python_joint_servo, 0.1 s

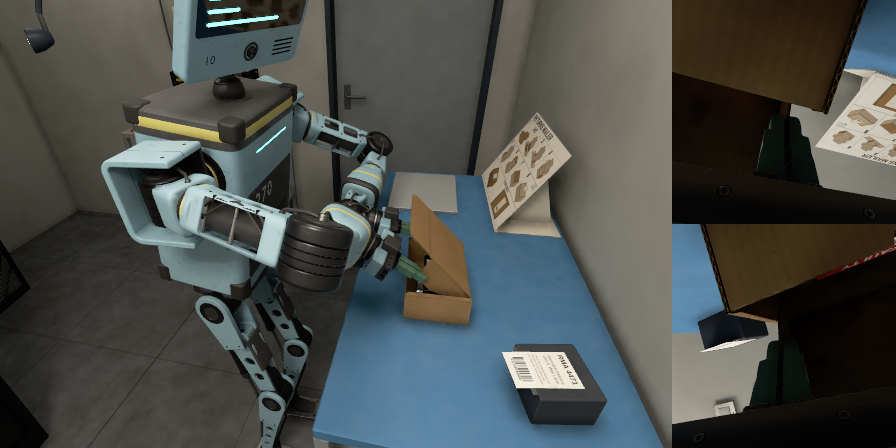R joints 101 25 -121 125 15 -92 125, 472 -103 121, 89 -5 -45, 9 99 8, 2. L joints 73 28 -106 120 -21 -100 107, 467 99 106, 98 7 -18, -9 99 -7, 2. Torso joints 514. Base. Camera 472 -775 672, -23 81 -53, 97 25 -4
right.servo_j([1.763, 0.428, -2.107, 2.177, 0.266, -1.601, 2.183])
right.gripper.move(0.002)
left.servo_j([1.279, 0.489, -1.843, 2.099, -0.361, -1.753, 1.874])
left.gripper.move(0.002)
torso.move(0.514)
base.move(0.000, 0.000, 0.000)

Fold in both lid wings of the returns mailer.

right.servo_j([1.729, 0.403, -2.138, 2.166, 0.179, -1.661, 2.216])
right.gripper.move(0.000)
left.servo_j([1.254, 0.478, -1.872, 2.071, -0.445, -1.765, 1.903])
left.gripper.move(0.000)
